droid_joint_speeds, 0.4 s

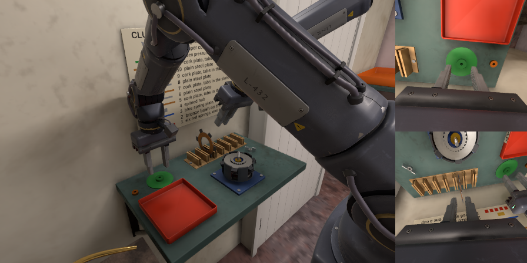R joints -42 49 4 87 131 -40 -110, 502 148 157, 47 16 -87, -14 99 10, 17. L joints 18 42 5 80 -28 56 10, 536 350 50, 0 0 -100, -15 99 0, 41. Torso joints 471. Base. Camera 19 495 408, 79 -43 -43, -49 -87 -4

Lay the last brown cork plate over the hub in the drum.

[-0.07, 0.28, -0.10, -0.30, -0.02, -0.14, -0.12, 0.84, 0.00, -0.01, 0.00, 0.00, 0.00, 0.00, 0.00, 0.63, -0.002, 0.000, 0.000, 0.000]
